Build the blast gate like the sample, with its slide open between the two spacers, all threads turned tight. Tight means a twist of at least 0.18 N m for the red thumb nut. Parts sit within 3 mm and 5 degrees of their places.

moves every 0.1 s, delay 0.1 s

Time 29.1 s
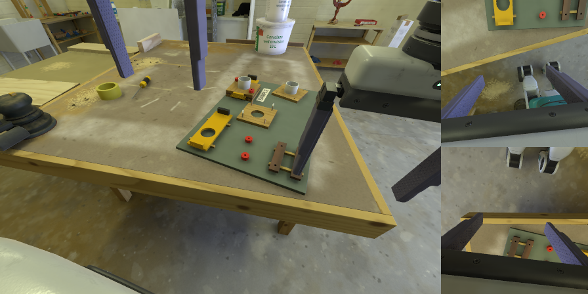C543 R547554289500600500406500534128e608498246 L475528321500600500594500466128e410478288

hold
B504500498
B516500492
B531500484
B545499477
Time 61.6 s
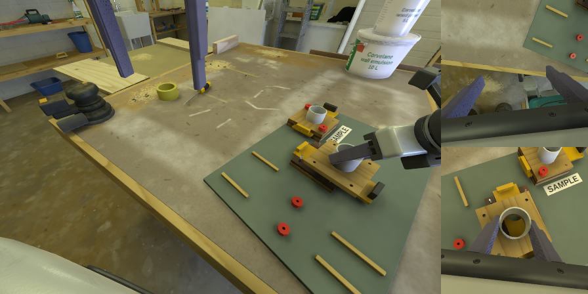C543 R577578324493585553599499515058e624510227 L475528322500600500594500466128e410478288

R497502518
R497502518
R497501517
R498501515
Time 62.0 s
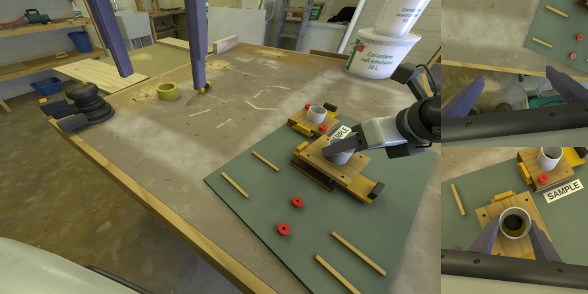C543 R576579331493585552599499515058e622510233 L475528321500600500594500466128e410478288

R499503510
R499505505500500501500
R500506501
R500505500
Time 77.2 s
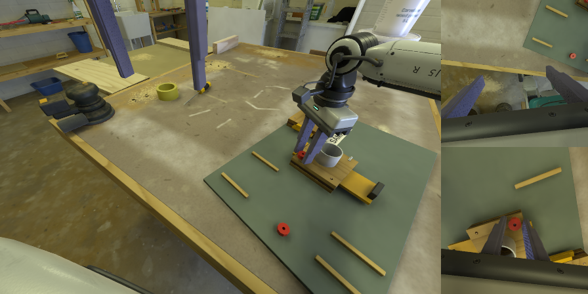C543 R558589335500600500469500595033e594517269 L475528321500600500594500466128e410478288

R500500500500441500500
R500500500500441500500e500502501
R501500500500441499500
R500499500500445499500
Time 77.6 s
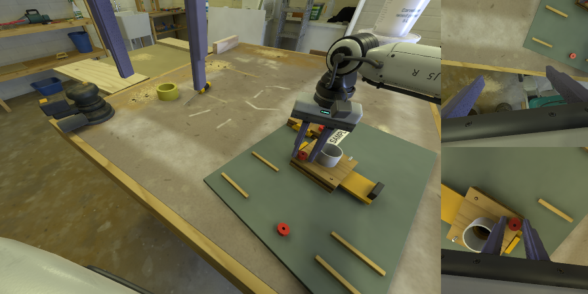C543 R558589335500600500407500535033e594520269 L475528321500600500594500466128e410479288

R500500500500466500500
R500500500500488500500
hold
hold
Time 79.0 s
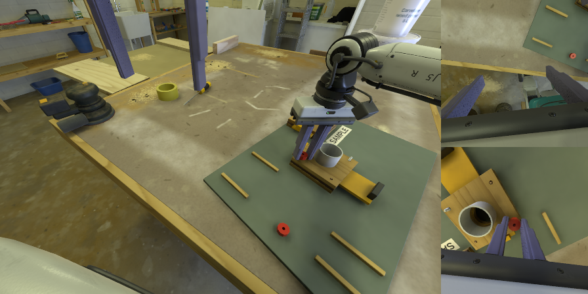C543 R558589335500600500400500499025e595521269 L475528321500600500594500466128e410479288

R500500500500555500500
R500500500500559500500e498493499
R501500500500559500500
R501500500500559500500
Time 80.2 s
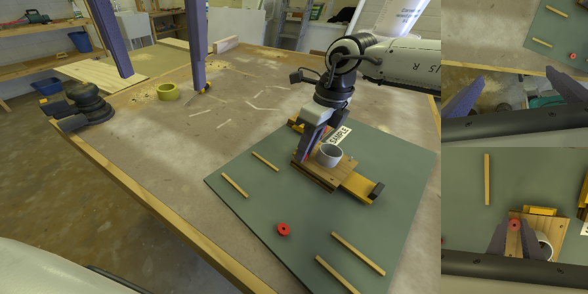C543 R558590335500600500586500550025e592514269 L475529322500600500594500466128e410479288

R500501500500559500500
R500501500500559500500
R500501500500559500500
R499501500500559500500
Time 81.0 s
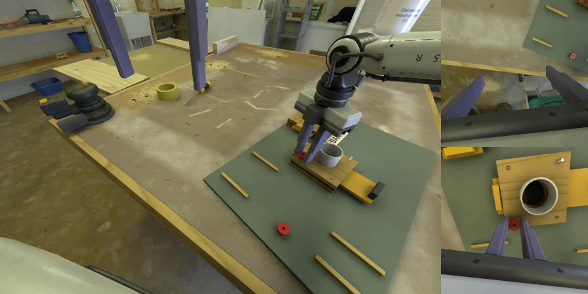C543 R558589335500600500530500405025e588507268 L475528322500600500594500466128e410478289

R499501501500555500500
R499501501500534500500
R499501501500512500500
hold
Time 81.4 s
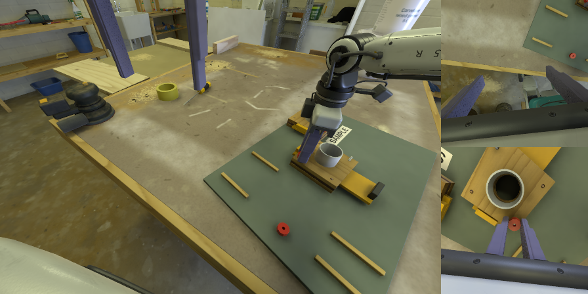C543 R558589335500600500459500409025e586504268 L475528322500600500594500466128e410478289

R499500501500500500500
R499500501500500500510
R499501501500499500508
R499501501500499500500
hold
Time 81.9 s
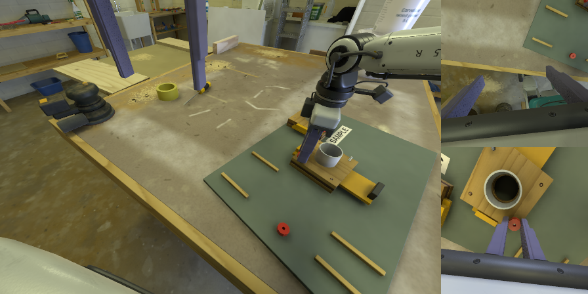C543 R558589335500600500456500410025e586504268 L475528322500600500594500466128e410478288

R500500500500497500500
R501499499500483500500
R501499500500467500500
R500500500500453500500
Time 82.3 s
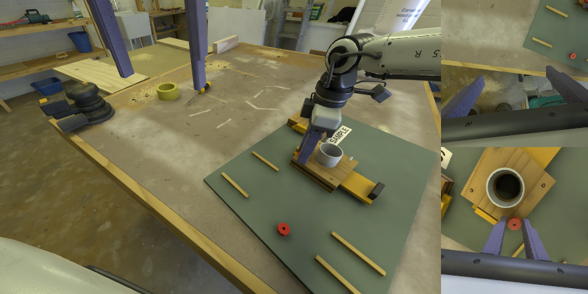C543 R558590335500600500467500406033e587504268 L475528321500600500594500466128e410478288

R500501500500445500500e504506501
R500500500500442500500
R500500501500441500500
R500500500500441500500
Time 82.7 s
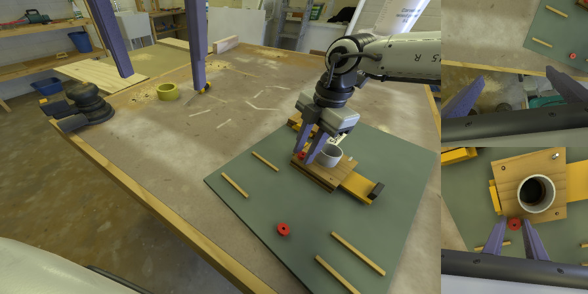C543 R558590335500600500543500410033e589507268 L475528321500600500594500466128e410478288

R500500500501441500500
R500500500501441500500
R500500500500441500500
R500500500500441500500
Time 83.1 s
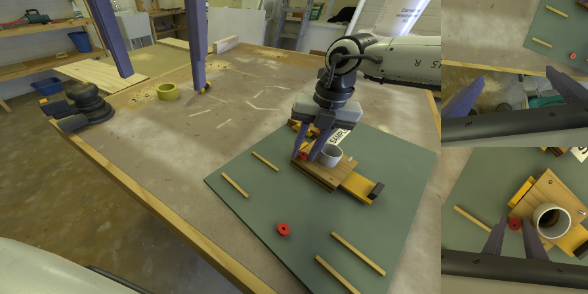C543 R558590335500600500597500477033e591511269 L475528322500600500594500466128e410479288

R500500500500441500500e502506501
R500501500500441500500
R500500500500441500500
R500500500500441500500
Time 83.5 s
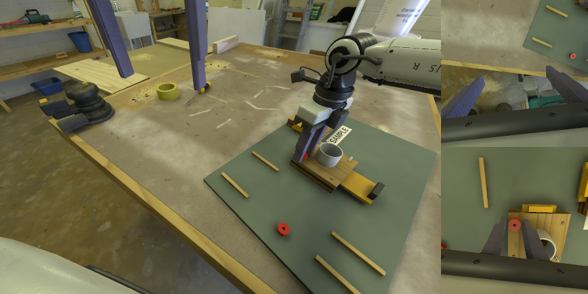C543 R558590335500600500579500561033e592514269 L475528322500600500594500466128e410478288

R500500500500441500500e501504501
R500500500500441500500
R500500500500441500500
R500501500500441500500
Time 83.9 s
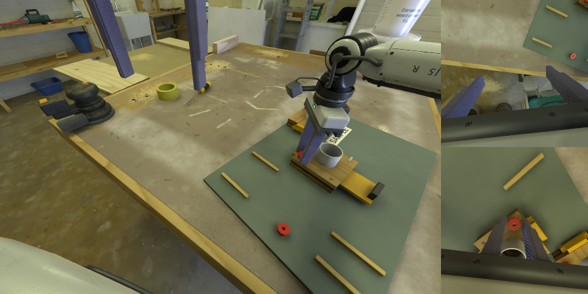C543 R558589335500600500502500600033e593517269 L475528321500600500594500466128e410478288

R500500500500441500500
R500500500500441499500
R500500500500441500500e500503501
R500500500500441500500
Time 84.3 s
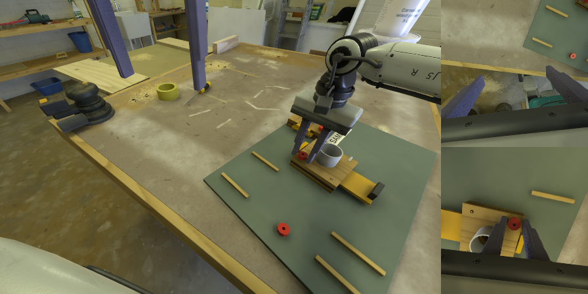C543 R558590335500600500423500564033e594520269 L475528321500600500594500466128e410478288

R500500500500445500500
R500500500500466500500
R500500500500488500500
hold
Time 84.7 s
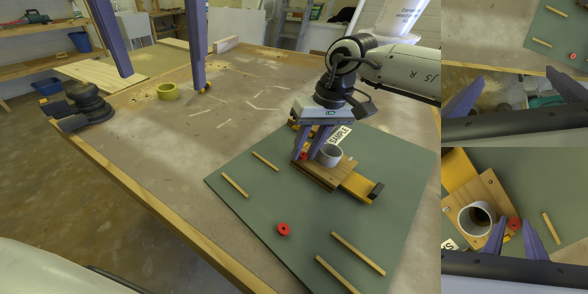C543 R558590335500600500400500496033e594521269 L475528321500600500594500466128e410478288

hold
R500500500500500500467
hold
hold
hold
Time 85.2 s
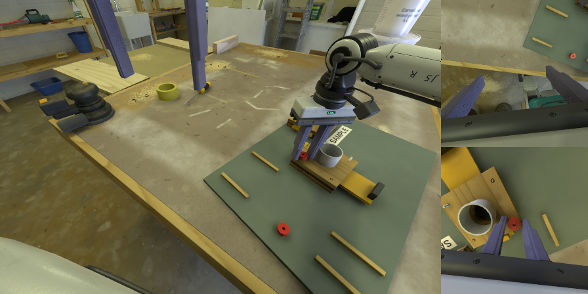C543 R558590335500600500400500494033e595521269 L475528322500600500594500466128e410478288

hold
hold
R500500500500503500500
R500500500500517500500
R500500500500533500500
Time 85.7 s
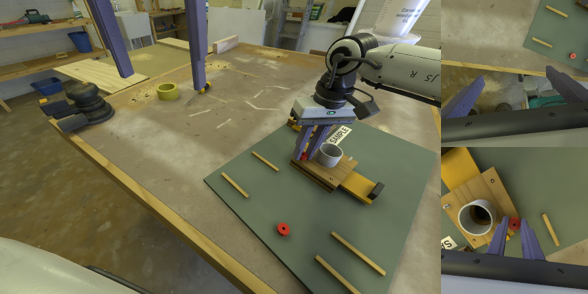C543 R558590335500600500400500495024e595521269 L475528322500600500594500466128e410478288

R500500500500546500500e498493500
R500500500500555500500
R500500500500559500500
R500500500500559500500
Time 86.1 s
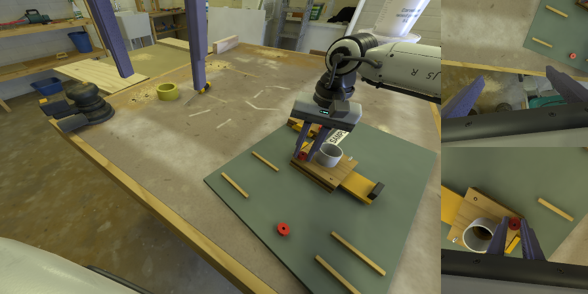C543 R558590335500600500418500557024e594519269 L475528321500600500594500466128e410478288

R500500500500559500500
R500500500500559500500
R500500500500559500500
R500500500500559500500e497493500
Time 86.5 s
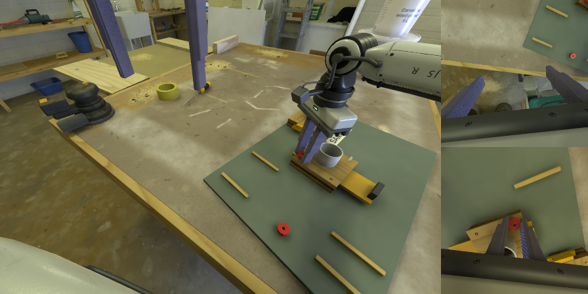C543 R558590335500600500493500600024e594518269 L475528322500600500594500466128e410478288

R500500501500559500500
R500500501500559500500
R500500500500559500500e496492500
R500500500500559500500
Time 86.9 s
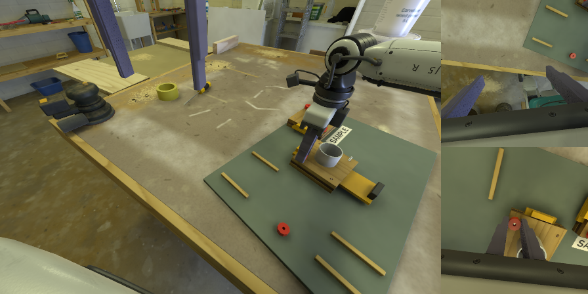C543 R558590335500600500565500576024e593515269 L475528322500600500594500466128e410478288

R500500500500559500500
R500500500500560500500
R500500500500560500500
R500500500500559500500e496490498
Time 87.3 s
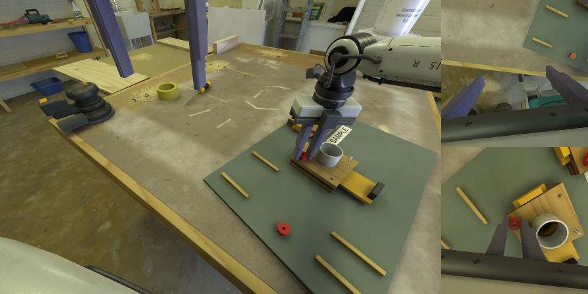C543 R558590335500600500599500485024e591512269 L475528321500600500594500466128e410478288

R500500500500559500500
R500500500500559500500
R500500500500559500500
R500500500500559500500
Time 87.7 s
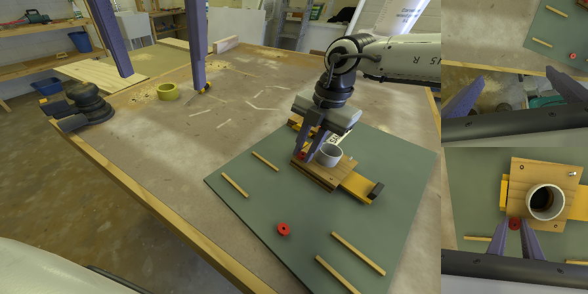C543 R558590335500600500551500414024e589508268 L475528321500600500594500466128e410478288

R500500500500559500500
R500500500500555500500e492489499
R500500500500534500500
R500500500500512500500
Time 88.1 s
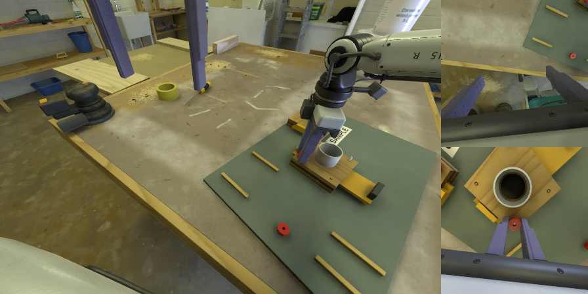C543 R558590335500600500467500406024e586504268 L475528321500600500594500466128e410478288

hold
hold
R500500500500500500510
R500500500500500500509
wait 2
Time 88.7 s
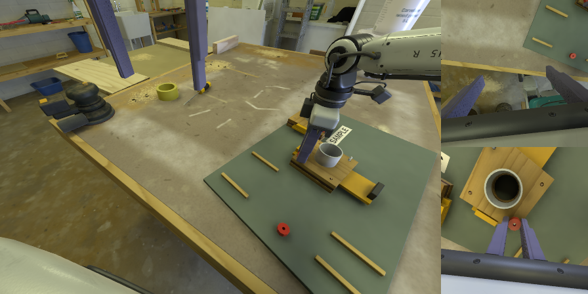C543 R558590335500600500457500410024e586504268 L475528321500600500594500466128e410478288

R500500500500497500500
R500500500500483500500
R500500500500467500500
R500500500500454500500
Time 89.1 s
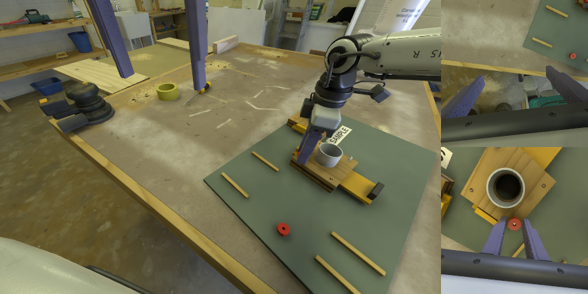C543 R558590335500600500467500406033e586504268 L475528322500600500594500466128e410478288

R500501500500445500500
R501500500500442500500
R500500500500441500500
R500500500501441500500
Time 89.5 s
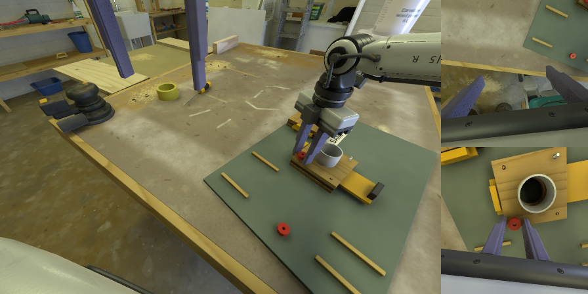C543 R558590335500600499543499410033e589508269 L475528321500600500594500466128e410478288

R500500500500441500500
R500500500500441500500e503505500
R499500500500441500500
R500500500500441500500
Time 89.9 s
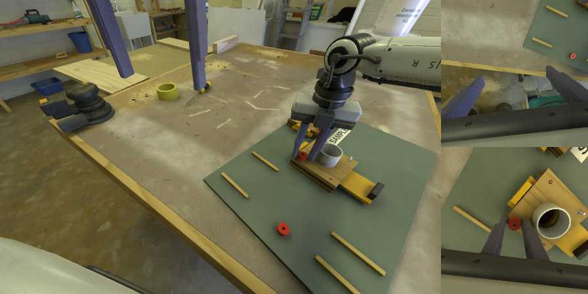C543 R558590335500600500597500477033e591512269 L475528321500600500594500466128e410478288

R500500500500441500500
R501500500500441500500
R500500500500441500500
R500500500500441500500
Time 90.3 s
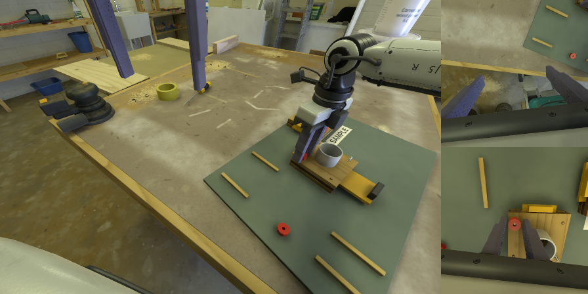C543 R558590335500600500579500561033e592515269 L475528321500600500594500466128e410478288

R500500500500441500500e501504501
R500500500499441500500
R500500500500441500500
R500501500500441500500
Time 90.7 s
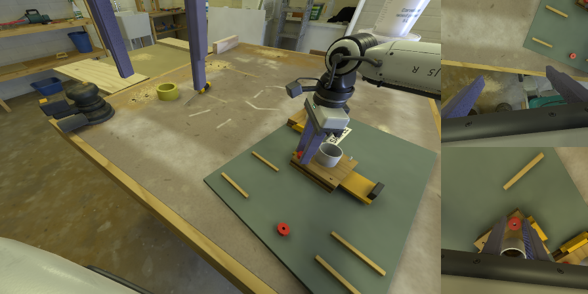C543 R558590335500600500513500599033e593517269 L475528322500600500594500466128e410478288

R500500500500441500500
R500500500500441500500
R500500500500441500500e501503500
R500500500500441500500
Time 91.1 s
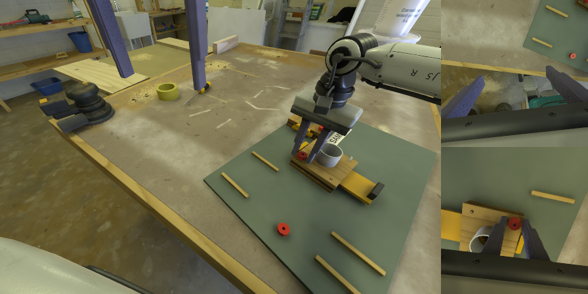C543 R558590335500600500423500564033e594520269 L475528321500600500594500466128e410478288

R500500500500445500500
R500500500500466500500
R500500500500488499500
hold
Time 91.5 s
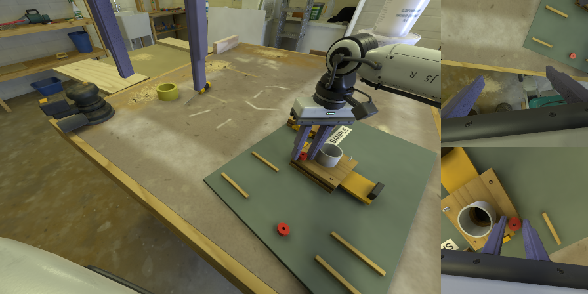C543 R558590335499600500400499496033e595522269 L475528321500600500594500466128e410478288

R500500500500500500500
R500500500
R500500500500500500467
hold
